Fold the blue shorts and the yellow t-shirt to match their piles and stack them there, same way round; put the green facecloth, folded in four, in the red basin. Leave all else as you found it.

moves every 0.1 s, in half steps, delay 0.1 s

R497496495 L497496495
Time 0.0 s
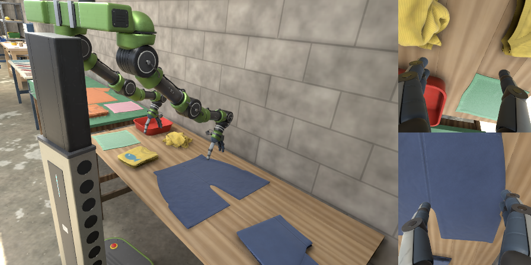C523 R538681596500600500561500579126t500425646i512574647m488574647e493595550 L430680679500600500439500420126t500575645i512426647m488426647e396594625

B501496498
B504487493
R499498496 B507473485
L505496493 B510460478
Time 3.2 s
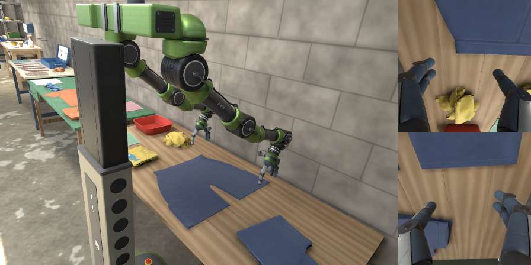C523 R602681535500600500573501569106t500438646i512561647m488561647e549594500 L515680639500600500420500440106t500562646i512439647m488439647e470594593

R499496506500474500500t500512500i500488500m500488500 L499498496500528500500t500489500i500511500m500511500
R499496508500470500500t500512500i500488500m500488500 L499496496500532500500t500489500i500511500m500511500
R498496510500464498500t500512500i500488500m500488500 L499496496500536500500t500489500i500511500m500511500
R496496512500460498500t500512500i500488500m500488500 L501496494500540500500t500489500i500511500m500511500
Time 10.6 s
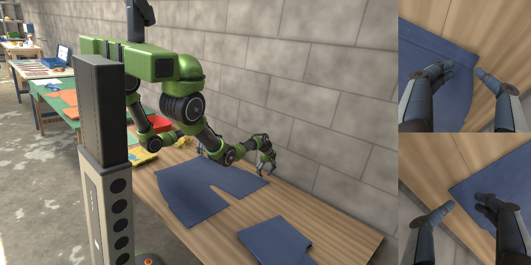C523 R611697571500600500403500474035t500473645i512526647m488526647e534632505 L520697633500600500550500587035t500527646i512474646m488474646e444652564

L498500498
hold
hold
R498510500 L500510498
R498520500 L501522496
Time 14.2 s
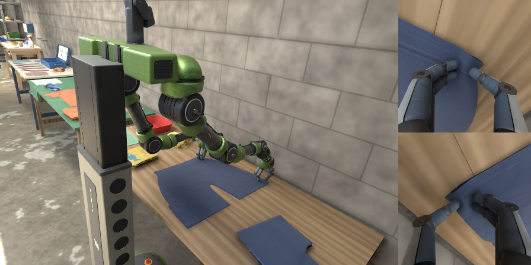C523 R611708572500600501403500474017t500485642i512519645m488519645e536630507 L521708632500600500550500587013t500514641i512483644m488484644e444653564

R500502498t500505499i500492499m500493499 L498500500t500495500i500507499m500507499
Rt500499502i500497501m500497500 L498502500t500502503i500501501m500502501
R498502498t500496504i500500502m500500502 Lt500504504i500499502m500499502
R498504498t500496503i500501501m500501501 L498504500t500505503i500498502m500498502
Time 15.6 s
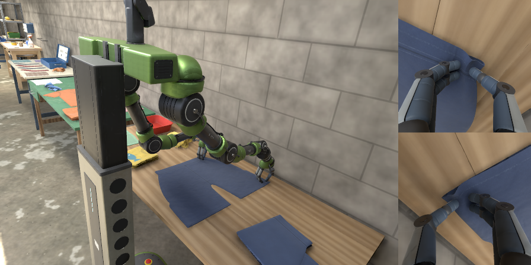C523 R611708572501600501403501474019t500480645i512516645m488516645e536630507 L521707632500600500550500587017t500518644i512484645m488484645e444653564

Rm500503502 L496506497t500495499i500503500m500504500
R496506497t500505498i500499500m500499500 Lt500489497i500509498m500509498
Rt500509497i500496499m500495499 Lt500485494i500511496m500512496
Rt500511496i500494498m500494498 Lt500491497i500508498m500508498
Rt500507498i500495499 Lt500498500i500502500m500503500
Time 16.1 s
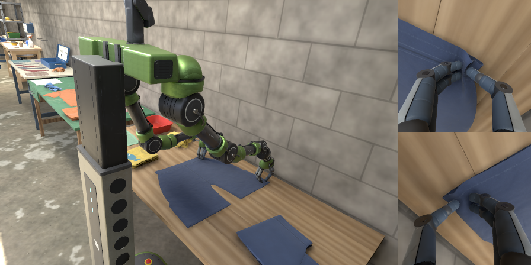C523 R611708572500600501403501474015t500483644i512516645m488515645e536630507 L521708632500600500550500587004t500510642i512489644m488489644e444653563

R499506496t500503500m500497500 Lt500502502i500499502m500500501
Rt500498501i500499501m500500501 L498506500t500503502m500499501
Rt500497502i500500501 Lt500504502i500498502m500498501
Rm500501501 Lt500504502
Rt500499501m500500501 Li500497502m500498502
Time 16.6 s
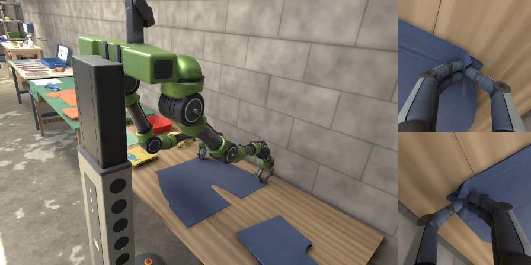C523 R611708572500600501403501474008t500487644i512513645m488512645e536630507 L521708632500600500550500587003t500511643i512490644m488490644e444653563

Ri500499501 L498506500t500504502i500496502m500496502
Rt500505498i500496499m500496499 Lt500505502m500496502
Rt500511495i500491497m500492497 Lt500505503i500495502m500495502
Rt500518491i500485494m500485494 Lt500501501i500498501m500499501
Rt500519490i500483493m500483493 Lt500494498i500504499m500505499
Rt500515492i500484494m500486494 L498506498t500487494i500510496m500510496
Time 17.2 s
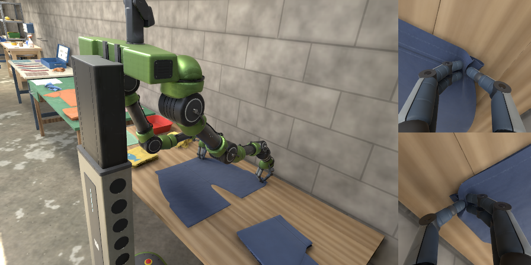C523 R611708572500600501403500474000t500493641i512510644m488509644e536630507 L521707632500600500550500587006t500512644i512489645m488489645e444653564

Rt500514493i500485495 Lt500487494i500511496m500511496
R499506496t500517491i500483493m500484493 L498506498t500483491i500515494m500515494
Rt500517490i500483492 Lt500483490m500515493
Rt500518490i500482492m500483493 Lt500481489i500516492m500516492
Rm500483492 Lt500481489i500516492m500517492
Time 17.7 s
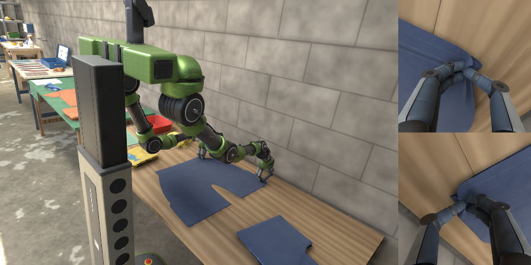C523 R611708572500600501403501474000t500494641i512509644m488508644e536630507 L521708632500600500550500587000t500506642i512493644m488493644e444653563

hold
R501506496
L498506500
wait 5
R501500496 L498502500
R499492496 L498500500
R499482496 L498496500
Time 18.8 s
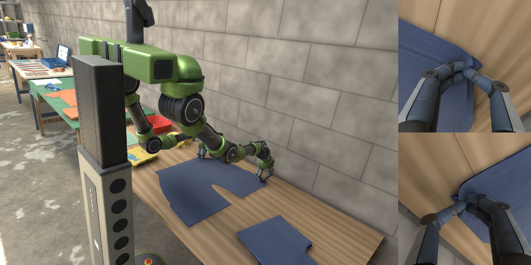C523 R611708572500600501403500474000t500494641i512509644m488508644e536630507 L521708632500600500550500587000t500506642i512493644m488494644e444653563

R497470495 L498490500
R495456493t500518490i500483492m500483492 L496482497i500516492
R491446491498498500500 L494476497
R488436488i500482492 L493472495
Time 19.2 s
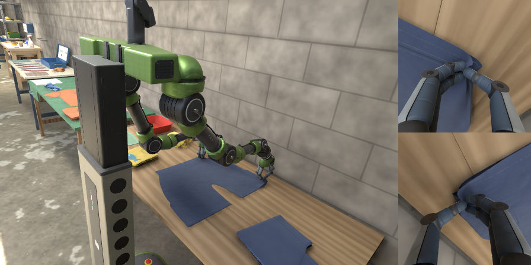C523 R611704572500600501403500474000t500495641i512508645m488507644e534632506 L521706632500600500550500587000t500506642i512494644m488494644e444653563

R484430485i500482491 L493468495
R480430483 L491468493
R478428482m500483492 L491466493
R477430478 L489468490
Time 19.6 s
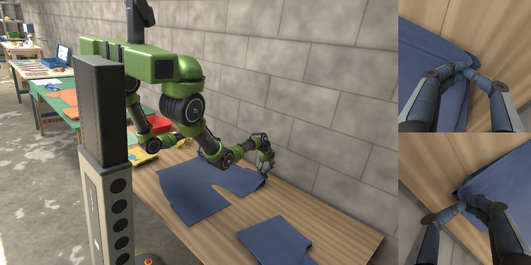C523 R608694570501600500404500473000t500495641i512508645m488507644e531636503 L520702631500600500550500587000t500506642i512495644m488494644e443653563

R475430478t500518490 L489468490
R470432473m500483491 L487468490
R466432470500500500500i500482491 L486468488502500498500
R459432465502500498500t500519489m500482491 L484468487
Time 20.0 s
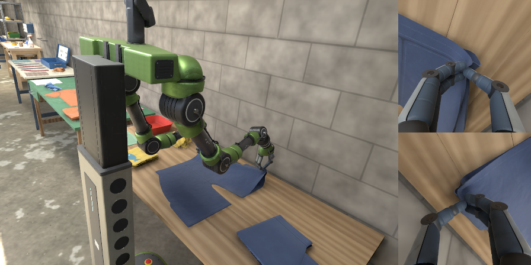C523 R605683567501600500404501473000t500495641i512508645m488507645e528639500 L519697630500600500550500587000t500506642i512495644m488494644e442654562

R454432460503500496500 L480468485505500497500t500481489
R446434455503500496500 L478470482505500495500
R443438453505500495500 L477470480505500495500
R439442450505500495500 L477472480505500493500
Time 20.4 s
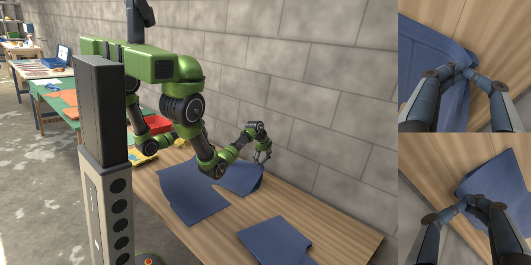C523 R598673561502600502404503473000t500495641i512507645m488507645e524644496 L516692628502600502550497587000t500506642i512495644m488494644e440655560

R439450448505500495500 L477474480505500493500
R439456448505500495500 L477476480505500493500
R441462448505500495500 L475478480505500493500
R441466450505500493500 L475478478507500493500
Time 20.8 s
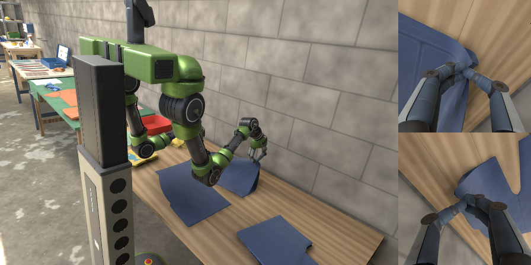C523 R589665553506600505404507473000t500495641i512507645m488507645e517649490 L513689625506600505549493587000t500506642i512495644m488494644e435656556

R441470450505500493500 L473480478507500493500
R443474451505500493500 L475482478507500493500
R447478453505500493500 L475486480505500493500
R454484460505500495500 L478488482505500493500
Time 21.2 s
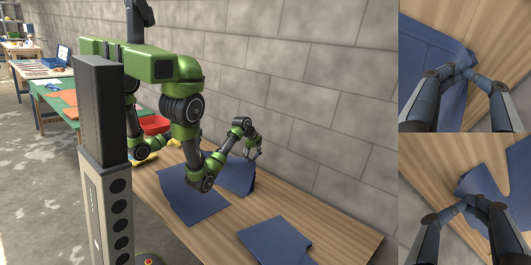C523 R580661546510599508404512474000t500495641i512507645m488507645e510653483 L509686622510599509549488586000t500506642i512495644m488494644e430658552

R461488468505500495500 L482490485505500495500
R468492473 L486492488
R475494480503500496500 L489494490503500496500
R484496485
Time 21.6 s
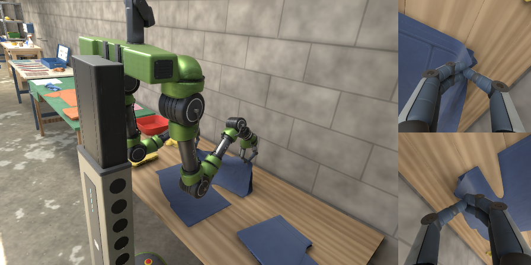C523 R575659542512599510405515474000t500495641i512507645m488507645e505656477 L507684620512599511549485586000t500506642i512495644m488494644e426658549

hold
hold
R498498498
hold
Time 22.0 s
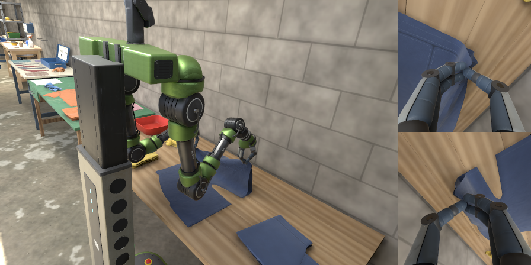C523 R573659540513599511405516474000t500495641i512507645m488507645e503656475 L506684619513598511549484586000t500506642i512495644m488494644e425659548

hold
B499500500
B491500500
B478500500
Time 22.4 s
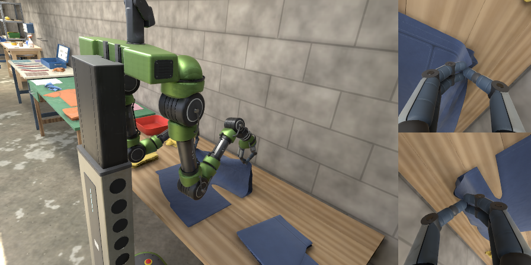C523 R573659540513599511405516474000t500495641i512507645m488507645e503656475 L506684619513598511549484586000t500506642i512495644m488494644e425659548

L495496495 B462500500
B449500500
B442500500
B441500500
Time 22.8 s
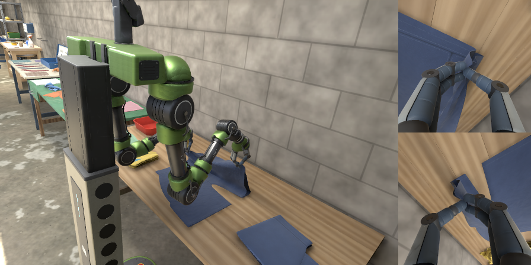C523 R560659529513599511405516474000t500495641i512507645m488507645e492656466 L493684608513598511549484586000t500506642i512495644m488494644e413659539

B446499500
B456499500
B471500500
B487500500
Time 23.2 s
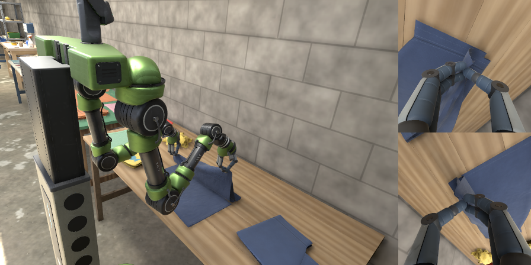C523 R543658515514598511405516474000t500495641i512507645m488507645e476656452 L476684594514598512548483586000t500506642i512495644m488494644e397659524

hold
hold
hold
hold
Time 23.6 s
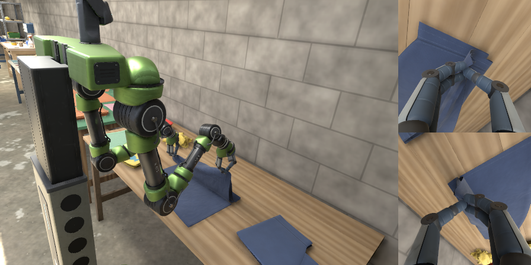C523 R543659514513599511405516474000t500495641i512507645m488507645e473656450 L476684594513598511549484586000t500506642i512495644m488494644e394659522

hold
hold
hold
hold
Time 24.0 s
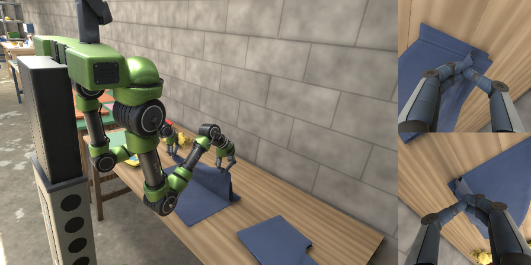C523 R543659514513599511405516474000t500495641i512507645m488507645e473656450 L476684593514598511549483586000t500506642i512495644m488494644e394659522

hold
hold
hold
hold
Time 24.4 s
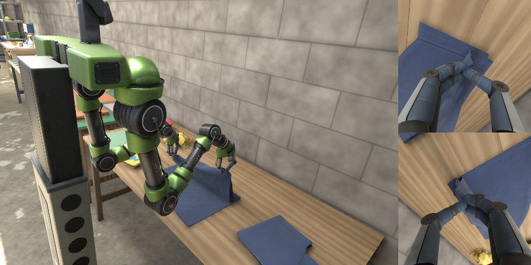C523 R543659514513599511405516474000t500495641i512507645m488507645e473656450 L476684594513598511549484586000t500506642i512495644m488494644e394659522

hold
hold
hold
R493500495 L498500498
R486504488502500498500 L495500495502500498500
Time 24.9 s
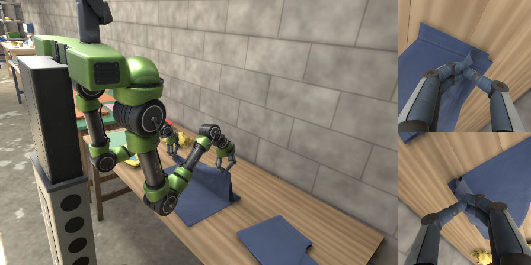C523 R543659514513599511405516474000t500495641i512507645m488507645e473656450 L476684593513598511549484586000t500506642i512495644m488494644e394659522

R475508480505500497500 L491502495505500497500
R466514470505500493500 L487504492505500493500
R457520463507500491500 L483508489507500491500
R448528456508500489500 L480512487508500489500
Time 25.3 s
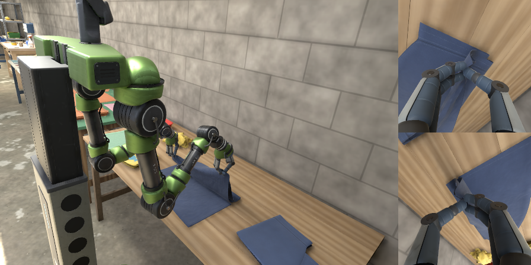C523 R540660512515598512405517474000t500495641i512507645m488507645e470657446 L475685593515598513548482586000t500506642i512495644m488494644e393659521

R443534453510500489500 L478514486510500489500
R441538450510500487500 L476518486510498487500
R443542451512500488500 L476518486510498487500
R445544451512500488500 L478520484510500487500
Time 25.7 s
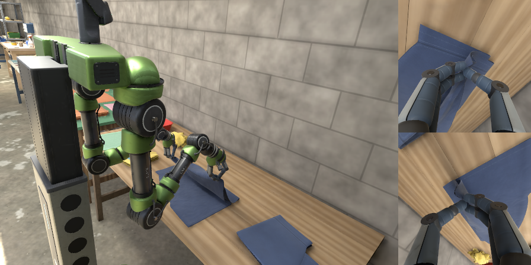C523 R533665506520596517406524475000t500495641i512507645m488507645e459659433 L472687591520596517547475585000t500506642i512495644m488494644e386659516

R447548453512500488500 L478520484512500488500
R448550456510500487500 L478522484512500488500
R450554458510500487500 L478522484512500488500
R452556460510500487500 L478524484512500488500
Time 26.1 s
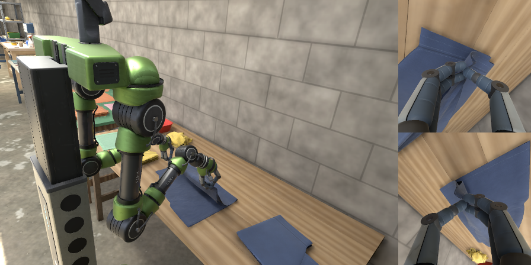C523 R525672499527594522408532477000t500495641i512507645m488507645e447657417 L469690589526594523545467583000t500506642i512495644m488494644e379659510

R454560460512498488500 L480526485510500485500
R453564462512498488500 L478528484510500485500
R455568463512498486500 L480528485512500486500
R457572465512500486500 L480528485512500488500
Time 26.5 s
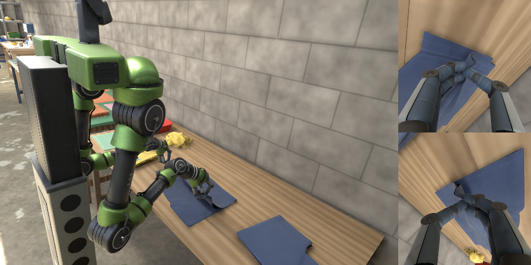C523 R518681493533590528410539479000t500495641i512507645m488506645e439652401 L466694587533590528542459581000t500506642i512495644m488494644e372657505

R459576467510500485500 L480530485512500488500
R462576470510500487500 L482532485510500487500
R468572473510498489500 L484530487510500487500
R473562478509498491500 L485526490508500489500
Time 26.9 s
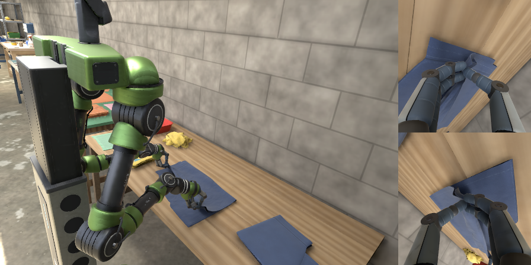C523 R512692488539586533413547482000t500495641i512507645m488506645e438646389 L464698585539586534539452578000t500506642i512495644m488494644e366655501

R480550483507500493500 L489520492507500491500t500481489
R485538490505500495500 L491516493
R491524493 L495510495
Li500516493
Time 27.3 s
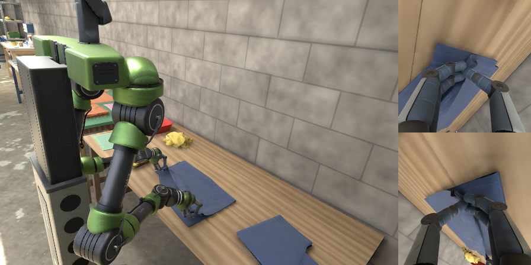C523 R509701485543583537416551484000t500495641i512507645m488506645e439643384 L462702584543582537536447576000t500506642i512495644m488494644e363654499

hold
hold
Li500516492
hold
hold
hold
L500500502
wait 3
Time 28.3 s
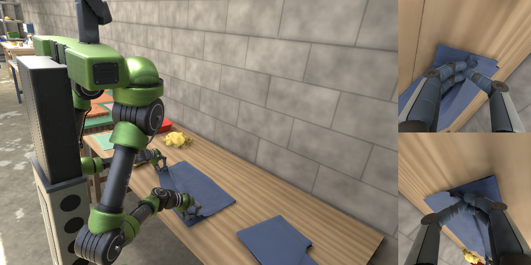C523 R508703485543582537416552484000t500495641i512507645m488506645e440643383 L462703584543582537536446576000t500506642i512495644m488494644e363654499

R496500497497500504500 L498500502497500504500
R491500493493500507500 L496500501493500507500
R485502490488500514500 L494502499488500514500
R482504485483500518500 L492502497483500518500
R480504483482500522500 L492504497482500522500
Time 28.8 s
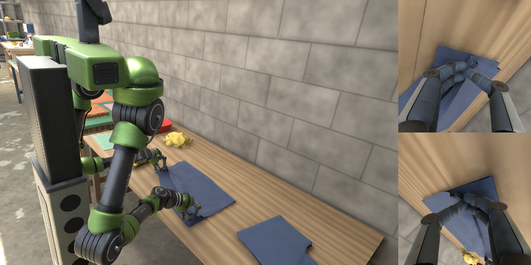C523 R507703484541584535414549482000t500495641i512507645m488506645e440643383 L461703584541584535538449577000t500506642i512495644m488494644e364654499

R480504483481500521500 L492504497481502521500
R482504485483500520500 L492504497483502520500
R484504487485500518500 L494502497485502518500
L494502497490500513500t500480488
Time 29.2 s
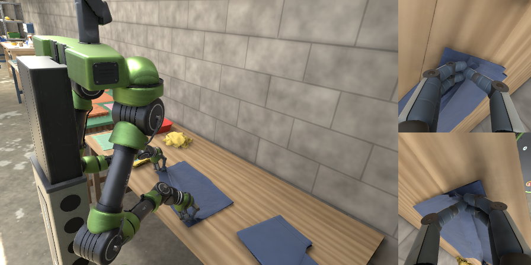C523 R504704481531591526410537478000t500495641i512507645m488506645e439644384 L460704583532591527543461582000t500506642i512495644m488494644e367656501

hold
hold
hold
hold
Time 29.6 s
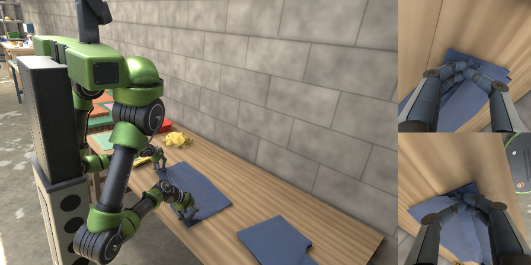C523 R503704480527594523408532477000t500495641i512507645m488506645e438644385 L460704583527594523545467583000t500506642i512495644m488494644e369656502

R500498498497500504500 L500500500497500504500t500481489i500515492
R500498498493500505500t500510494i500490495m500490495 L500500500495500505500t500489494i500508496m500509496
R500498498490500511500t500494501i500505500m500505500 L500500500490500511500t500505501i500493501m500494501
R500500500486500514500t500482504i500515502m500515502 L498500502487500516500t500517503i500483502m500484502
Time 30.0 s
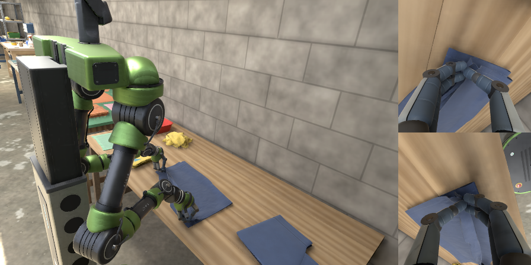C523 R502704480525595521407529476000t500495641i512507645m488507645e438644386 L460704582525595521546469583000t500506642i512495644m488494644e369656503

R500500500485502518500t500479505i500518503m500517503 L500498502485498518500t500519504i500482503m500482503
R502498502483500520500i500513502m500514502 L500498500483498520500i500486502m500486502
R502498502482500522500t500494501m500506500 L500498500482500522500i500494501m500494501
R502498500482500522500m500502500 L502498500482500522500m500499500
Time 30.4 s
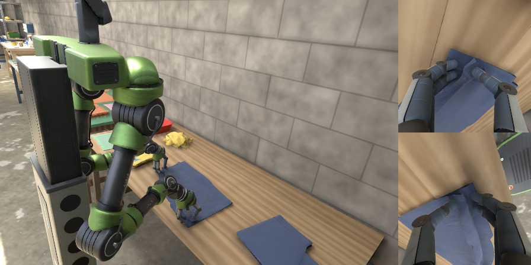C523 R502704480516598513405519475029t500476646i512522647m488522647e437647391 L459704582516598514548480586029t500523645i512478647m488477647e373657506

R500500500482500522500 L500500500482500522500t500502500
R500500500482500522500 L500500500483500520500
R500500500485500518500 L500498500485500518500
R500498500488500514500 L500498500488500514500
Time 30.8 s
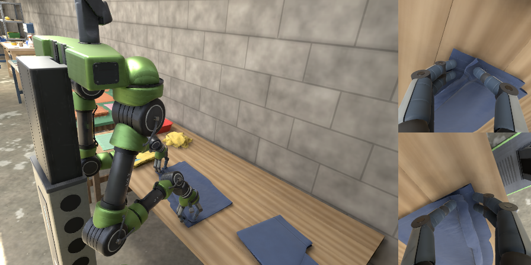C523 R502704480505600504404506474030t500476645i512523647m488523647e438650398 L459705582505600504549494587031t500525645i512477647m488477647e380659511

hold
hold
Lt500499500
hold
